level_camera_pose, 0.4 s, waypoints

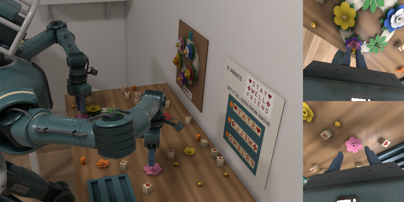R 11 692 895, -1 100 0, -7 0 -100, 66. L -274 682 1181, 0 100 0, 65 0 -76, 15. Base. Camera 753, 1 48 88, 100 -1 0
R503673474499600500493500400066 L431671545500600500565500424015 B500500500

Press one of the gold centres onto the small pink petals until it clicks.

R503676473500600500492500400066 L432671545500600500565500424010
